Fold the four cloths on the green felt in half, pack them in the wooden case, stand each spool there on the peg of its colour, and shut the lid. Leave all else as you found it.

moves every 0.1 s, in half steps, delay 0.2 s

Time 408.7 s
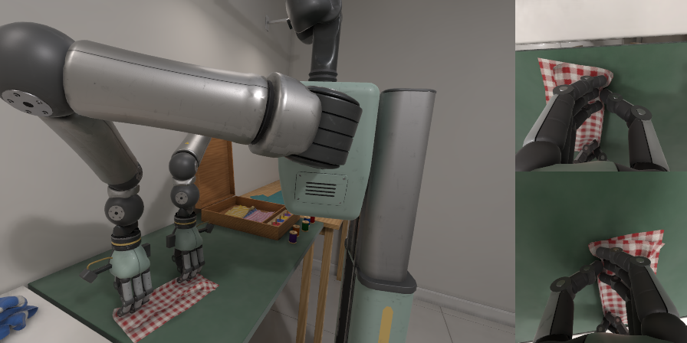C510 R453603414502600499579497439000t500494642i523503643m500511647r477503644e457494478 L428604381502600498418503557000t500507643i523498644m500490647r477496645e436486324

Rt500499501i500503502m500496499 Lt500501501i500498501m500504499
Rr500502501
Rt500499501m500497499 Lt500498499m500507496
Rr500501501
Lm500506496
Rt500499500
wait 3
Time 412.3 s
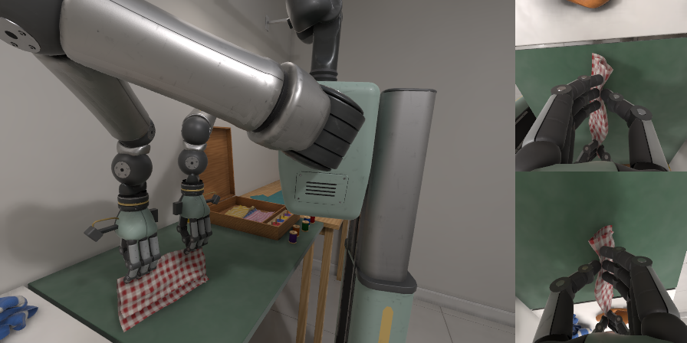C510 R457578412500600500581500442000t500491644i523507646m500508646r477507646e459477478 L434579378500600500419500558000t500508644i523494646m500491646r477494646e443471315

R505458504500498500500e512468510 L508456503500498500500
R503458505500496500500 L508458503500498500500
R502458504 L506458503500498500500
R505458504 L505458504500496500500
R505458504500498500500e517460507 L506458503
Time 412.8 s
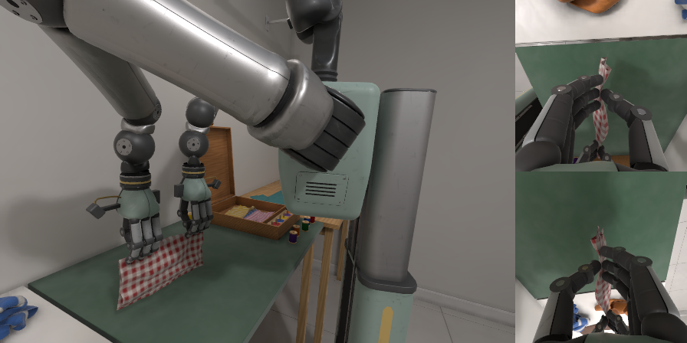C510 R458567412500600500583500444000t500491644i523507646m500508646r477507646e462469481 L435568378500600500418500557000t500508644i523494646m500491646r477494646e446464313

R503462505e522452502 L506462503
R503468505500498500500e519464502 L504468503500498500500
R504476503e511482503 L504476503
R503484501e505490504 L502482504
R501492502
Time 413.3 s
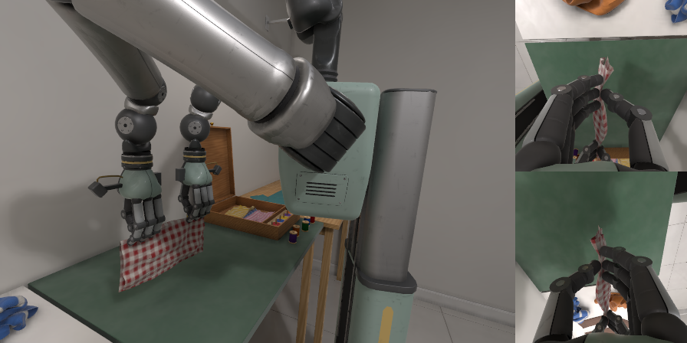C510 R458557414500600500584500445000t500491644i523507646m500508646r477507646e467459482 L436558379500600500416500554000t500508644i523494646m500491646r477494646e449459311

hold
hold
R503498501
hold
hold
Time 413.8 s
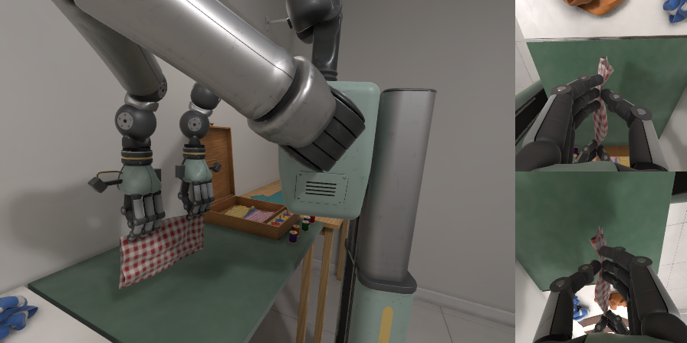C510 R458556414500600500584500445000t500491644i523507646m500508646r477507646e467458482 L436557379500600500416500554000t500508644i523494646m500491646r477494646e450458311

R497498511500494500500 L503496510500496500500
R490498523500490500500 L501496520500492500500
R480496535500488500500 L497496529498488501500
R475494542500486500500 L496496536498484501500
R474496545500484500500 L498494539500484500500e491494539
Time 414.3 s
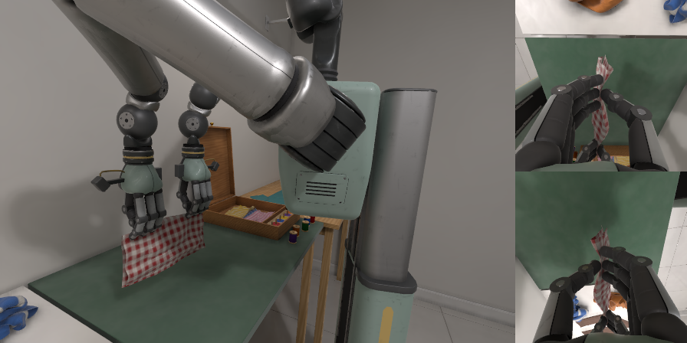C510 R456556417500600500586500450000t500491644i523507646m500508646r477507646e468458484 L435556381500600500414500551000t500508644i523494646m500491646r477494646e449458313

R476496544500484500500 L498494539500484500500
R476494544501484502500 L499494537500484500500
R475494542501484502500 L496496536500482500500
R473496543501482502500 L496496536500482500500
R473496543500484500500 L496496536501484502500
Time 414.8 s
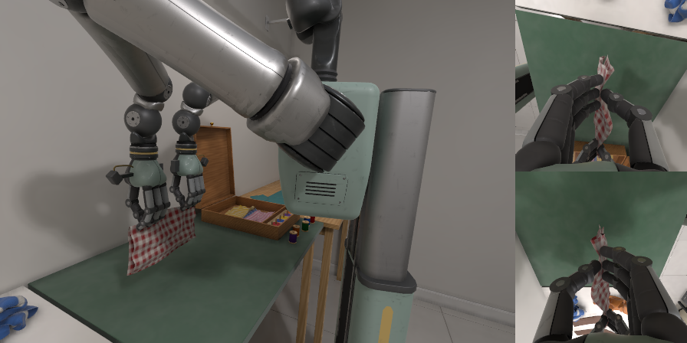C510 R448554429500600500593500463000t500491644i523507646m500508646r477507646e472457493 L434555392500600499407500537000t500508644i523494646m500491646r477494646e446457323

R475494542500484500500 L496494536501484502500
R475496542501484502500 L498494535502484499500
R475496542501484502500 L499496537502484499500
R475496542500484500500e513496516 L497496538500484500500
R475494542500484500500 L496494536500484500500
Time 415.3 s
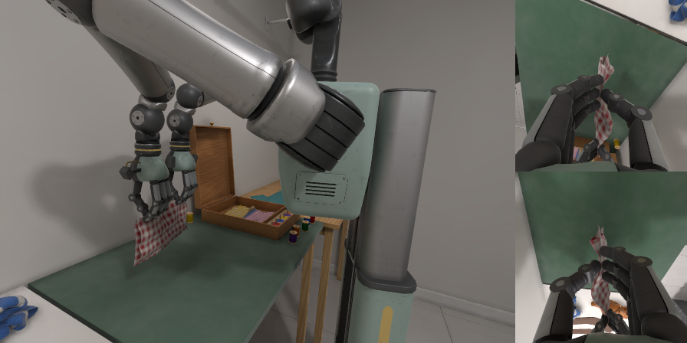C510 R440554441500600500598500479000t500491644i523507646m500508645r477507646e476457500 L432554402500600500402500521000t500508644i523494646m500491646r477494646e444457332

R473494543501484502500 L498494535500484500500
R475496542501484502500 L498496535501484502500
R476496540501484502500 L497496533501484502500
R478496536500484500500 L498496530500484500500
R482494530500488500500 L498496526500486500500e500498531
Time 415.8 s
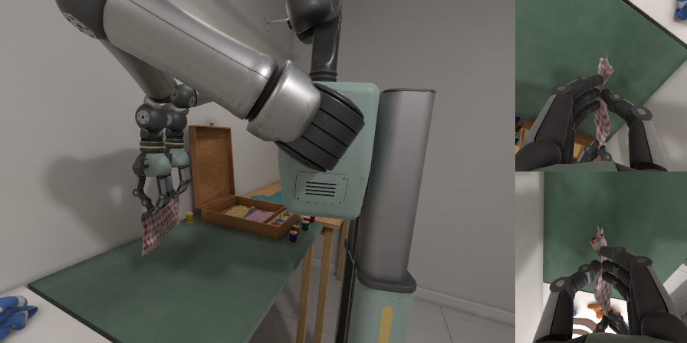C510 R433553452500600500600500494000t500491644i523507646m500508645r477507646e479457505 L431553412500600500400500506000t500508644i523494646m500491646r477494646e443458342

R487496523501492502500 L498496519500490500500
R492496515501494502500 L499496512
R497498506 L502498504500498500500
R500498500
hold
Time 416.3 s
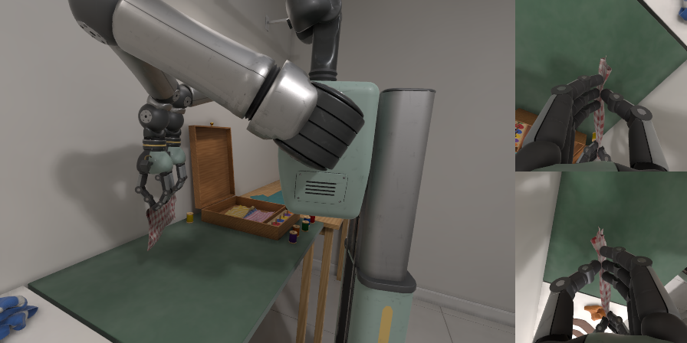C510 R428552459500600500600500503000t500491644i523507646m500508645r477507646e481456507 L430553418500600499400500497000t500508644i523494646m500491646r477494646e443458348

L502498499
hold
R502498499500498500500
hold
B500499499
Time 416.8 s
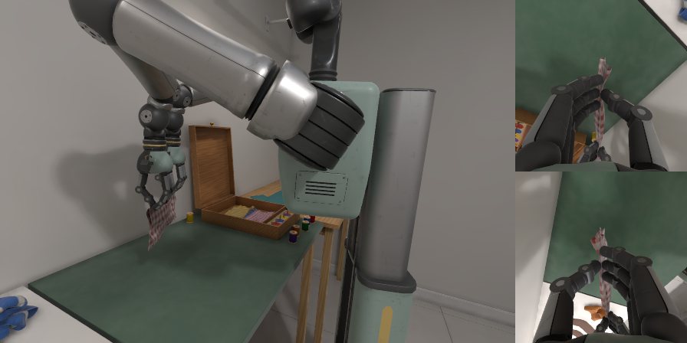C510 R428552459500600500600500504000t500491644i523507646m500508645r477507646e481456507 L430553418500600499400500497000t500508644i523494646m500491646r477494646e443458349

B500493492
B499483479
B498472464
B496461451
B495453442
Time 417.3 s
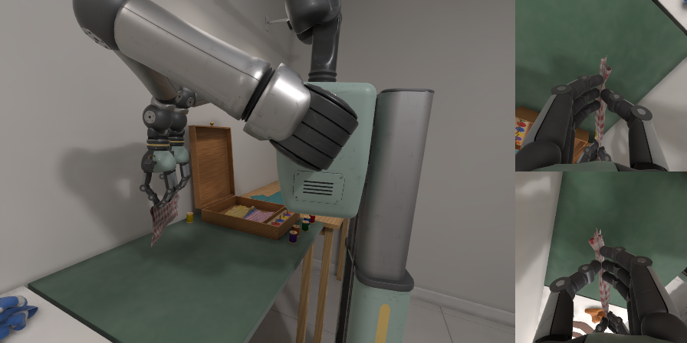C510 R431552467500600501600500500000t500491644i523507646m500508645r477507646e485456512 L431553426500600500400500501000t500508644i523494646m500491646r477494646e442458355

B495448434
B494446430
B493444428
B494446431
B494449434
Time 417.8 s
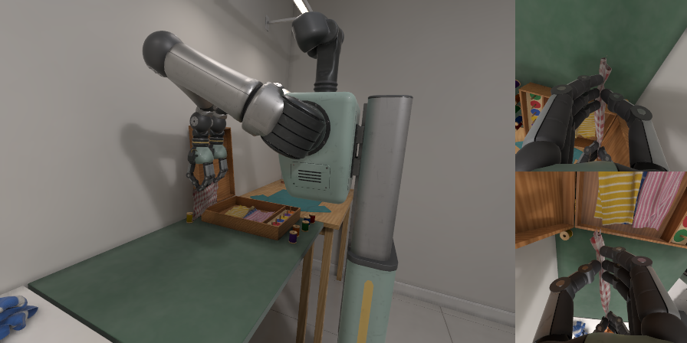C510 R461552521500600500597500476000t500491644i523507646m500508645r477507646e521456548 L451553481500600499403500525000t500508644i523494646m500491646r477494646e443458405

B495455442
B496463452
B498473465
B499484480
hold
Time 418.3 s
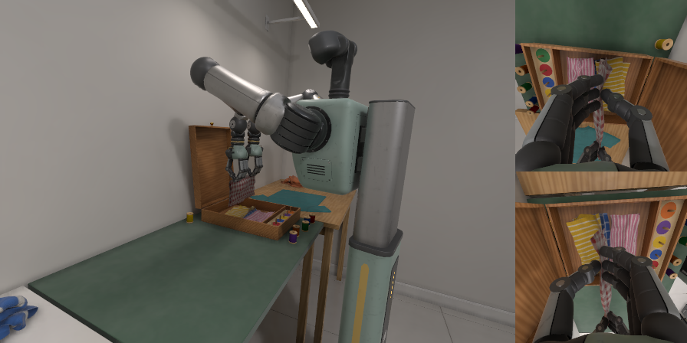C510 R500552561499600499589501455000t500491644i523507646m500508645r477507646e566456575 L481553524499600499411500545000t500508644i523494646m500491646r477494646e457458453

hold
hold
hold
hold
hold
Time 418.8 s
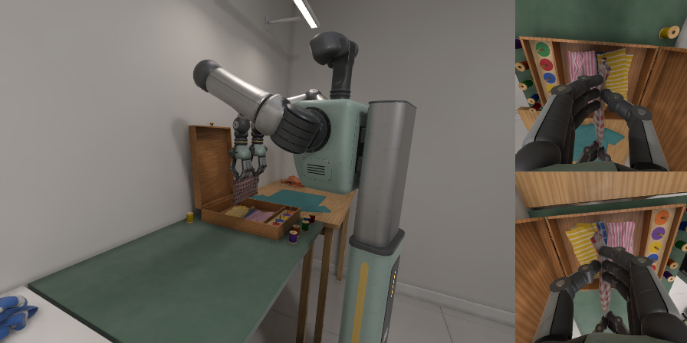C510 R502552563500600500589500453000t500491644i523507646m500508645r477507646e572456578 L483553526500600500412500547000t500508644i523494646m500491646r477494646e459458460

hold
hold
hold
hold
hold
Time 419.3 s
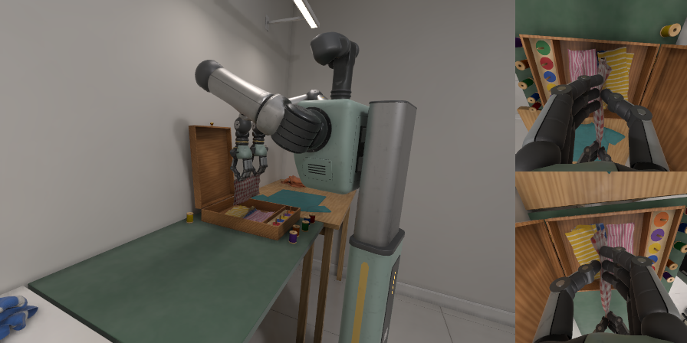C510 R503552564500600500588500453000t500491644i523507646m500508645r477507646e573456578 L484553527500600499412500547000t500508644i523494646m500491646r477494646e460458461

hold
R494500501 L493500499
R483502502 L483504502
R473508505 L473508505
R471512508 L470512507
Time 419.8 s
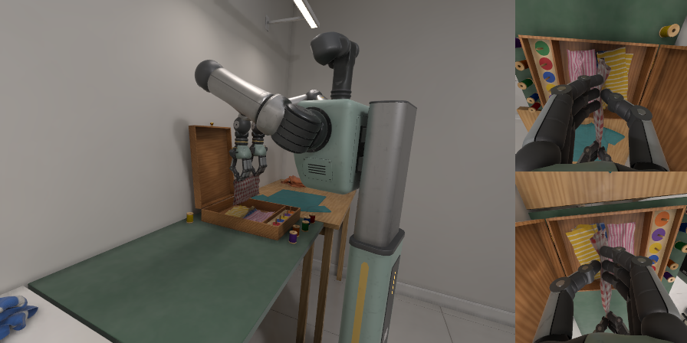C510 R502552564500600500588500453000t500491644i523507646m500508645r477507646e572457578 L482553527500600499412500547000t500508644i523494646m500491646r477493646e460458461

R475516508 L472516508502498499500
R480516508 L479518507
R483522507 L483522507
R485528506 L488526506
R491530505 L491530505
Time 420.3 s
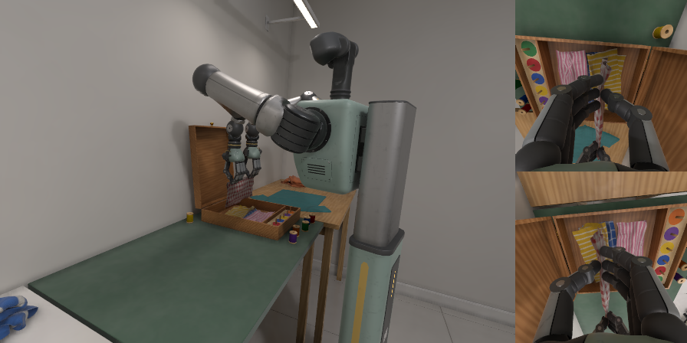C510 R495557566500600500588500453000t500491644i523507646m500508645r477507646e566459577 L475557530500600500411500547000t500508644i523494646m500491646r477493646e458461461

R496530502 L497532499
R504530495 L504532495
R512532492 L512532492
R517530489 L515530490
R517528489 L517528489
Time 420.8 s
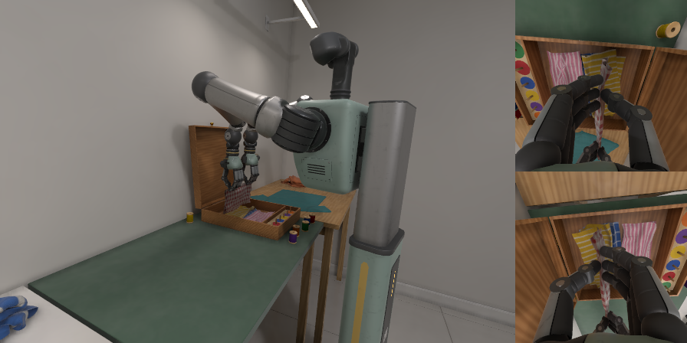C510 R493565567500600500588500453000t500491644i523507646m500508645r477507646e562464577 L474566531500600500412500547000t500508644i523494646m500491646r477493646e457466463

R519526488 L519526488
R519526488 L520526487
R522524486e499508503 L520524487
R522524486e499508503 L522522486
R523522484 L522522486
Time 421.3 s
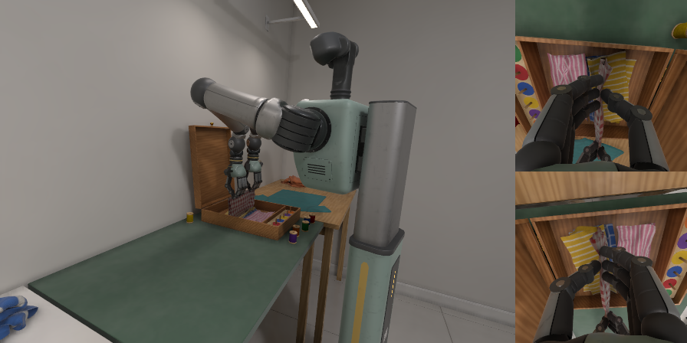C510 R498574565500600500588500453000t500491644i523507646m500508645r477507646e564469580 L479574528500600500412500547000t500508644i523494646m500491646r477493646e456471464

R525522483 L524524485
R524520485500502500500 L524522485e501510506
R522522486 L522520486
R524522485 L521522484
R524520485 L523522484
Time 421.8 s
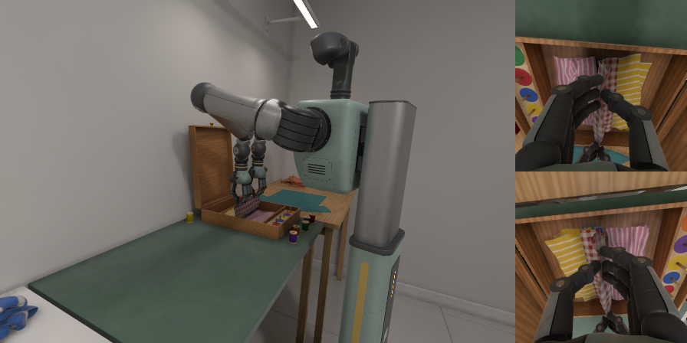C510 R505581561500600500588500453000t500491644i523507646m500508645r477507646e566472582 L485582525500600500412500547000t500508644i523494646m500491646r477493646e456475466

R523522484 L523522484
R523520484 L524520485
R524520485 L524520485
R526520484 L526520484
R525518483 L526518484
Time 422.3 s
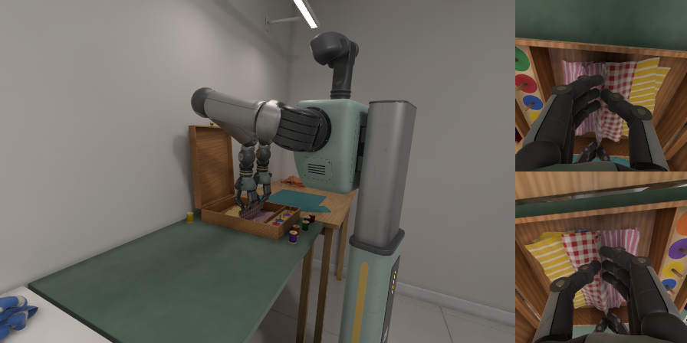C510 R510586558500600500588500453000t500491644i523507646m500508645r477507646e567475584 L491587521500600500411500547000t500508644i523494646m500491646r477493646e456479467

R526518484 L526516484
R526518484 L526516484
R526516484 L526516484
R523512484 L523514484
R519510485 L519512485
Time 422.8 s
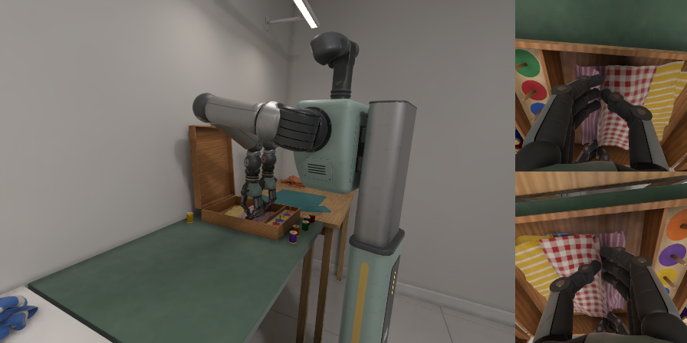C510 R517592554500600500588500453000t500491644i523507646m500508645r477507646e569478586 L498593518500600500412500547000t500508644i523494646m500491646r477493646e456483469

R515508490e505518504 L515508490
R512506492e508524507 L510506493
Re505516504 L504502495e505496504
Le504494503
L501498497
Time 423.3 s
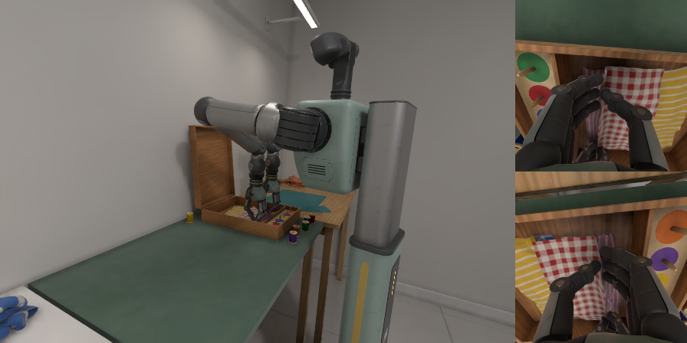C510 R521595551500600500588500453000t500491644i523507646m500508645r477507646e571482587 L502596515500600500412500547000t500508644i523494646m500491646r477493646e457485471

hold
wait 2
R502500499t500494501i500505500m500505501r500505500 L499500498t500507501i500494500m500496500r500494501
R501502497t500489501i500509500m500509501r500509500 L499502498t500512502i500490501m500492501r500491501
R499504498t500485500i500511500m500514501r500512500 L499504498t500517501i500488501m500487501r500488501
Rt500487500i500512500m500512500r500512500 Li500488500m500488500r500488500
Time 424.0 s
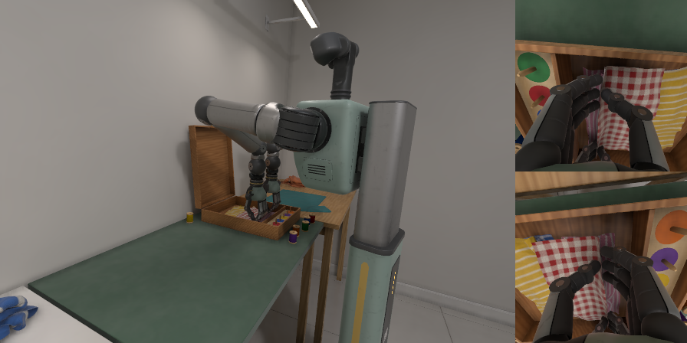C510 R521595552500600500588500453003t500489645i523509646m500510646r477509646e572483587 L502596515500600500412500547003t500511644i523491646m500490646r477491646e457485471

R499500498i500509500m500508500r500510500 L499500498i500490500m500491500r500490500
R499498498 Lr500494500
R499496498 L499496498i500497500m500498500
R499492498r500501500 L499492498
R501486497 L501486497
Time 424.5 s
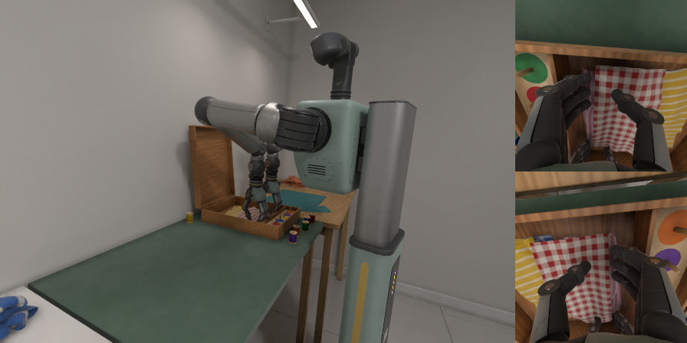C510 R521596552500600500588500453031t500475645i523523646m500524646r477524646e571483587 L501596515500600500412500547032t500526645i523476647m500476647r477476647e457485471

R501480497 L501480497
R501472497 L501474497
R501468497 L501468497
R499466498 L501466497
R501464497 L502464499
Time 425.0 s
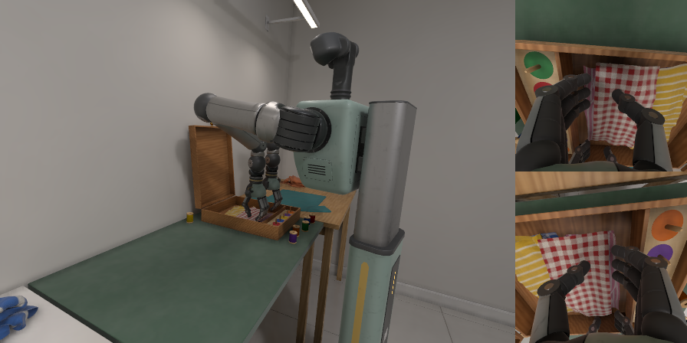C510 R521591552499600500588500453032t500474645i523523646m500524646r477524646e573481587 L501592515500600500412500547032t500526645i523476647m500476646r477476647e457482470

R501468497 L501468497
R501476497 L499476498
R501486497 L499488498
R499494498
L501498497
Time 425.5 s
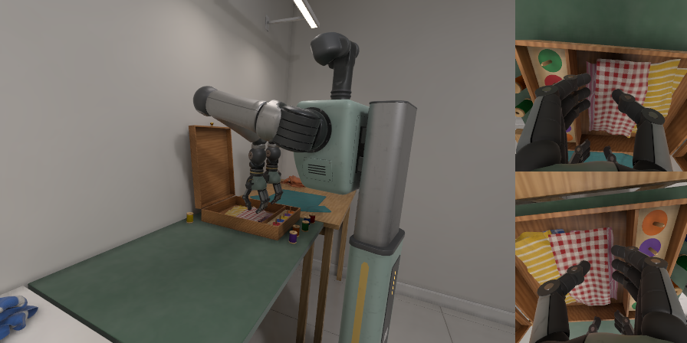C510 R521583552499600500588501453032t500474645i523523646m500524646r477524646e575476587 L501584515500600500412500547032t500526645i523476647m500476646r477476647e457477468

hold
Rt500498500i500503500m500502500r500502500 L501496497501502502500t500502500i500498500m500498500r500498500
R503494496500498500500t500496500i500505500m500504500r500504500 L494490497501508502500t500504500i500496500m500496500r500496500
R504490498 L487484493498516501500i500496500
R502486499500496500500 L480476488498524501500
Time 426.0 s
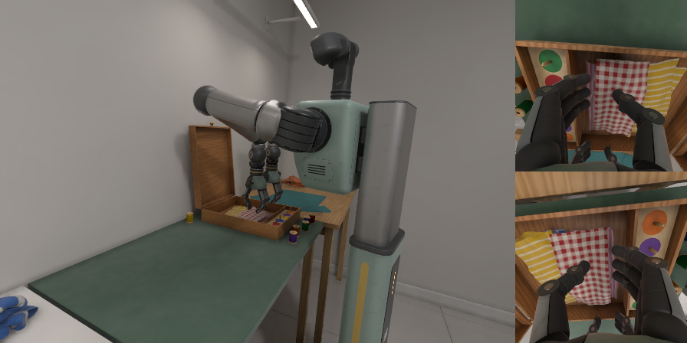C510 R521583552500600500588500453034t500473645i523525646m500525646r477525646e575476587 L501583515500600500412500548034t500527645i523475647m500475646r477475647e457477468

R504482498500494500500 L473472487498530501500
R504480498500494500500 L470472486497532504500
R504482498500494500500 L470474486497532504500e500468482
R504486498500494500500 L471478488496532502500
R504486498500494500500 L469484487497534504500
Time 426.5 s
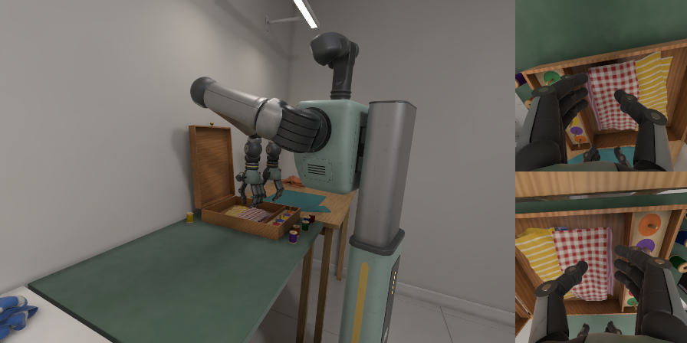C510 R521579552500600500590500457040t500470645i523528646m500528646r477528646e577474587 L495577513498600498427499568040t500530645i523472647m500472646r477472647e456471464

R505486497502494499500 L470490486498532505500
R505488497502492499500 L470492486498532510500
R505488497500492500500 L469494484498530510500
R506488499500492500500 L468494485497530513500
R506490499500492500500 L468494485497530513500
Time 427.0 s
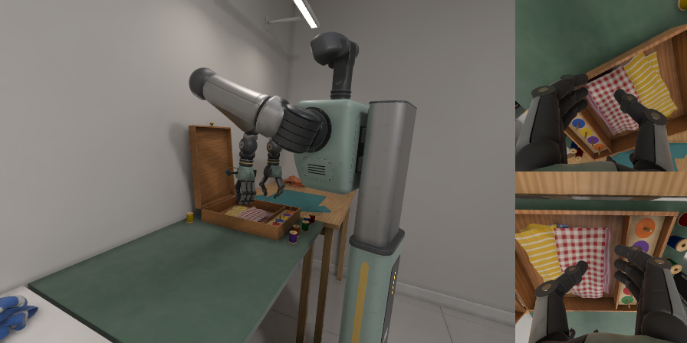C510 R523576552500600500593500463040t500470645i523528646m500528646r477528646e579471587 L486574509491600497452498587040t500530645i523472647m500472646r477472647e456465460

R505490497500490500500e504490498 L469496484498530510500
R505490497500490500500e504488498 L467496483498532510500
R507490496500492500500 L467496483499532512500
R507492496500492500500 L468496485499530512500
R506492499500492500500 L469496487498528510500
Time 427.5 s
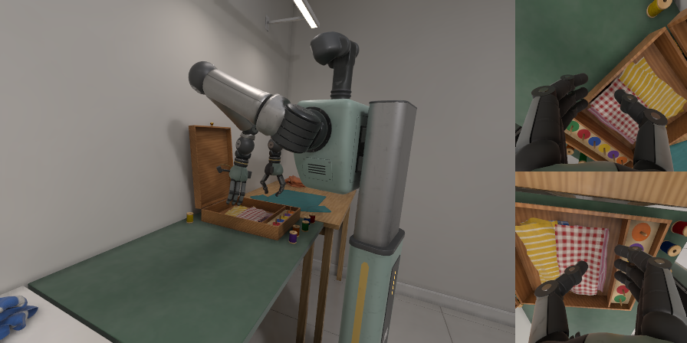C510 R524573552500600500596500472040t500470645i523528646m500528646r477528646e581469587 L476572505480598500483496598040t500530645i523472647m500472646r477472647e456460456

R504494498 L482496491499518507500
hold
L501500497
hold
R502498499500498500500 L498498496500502500500
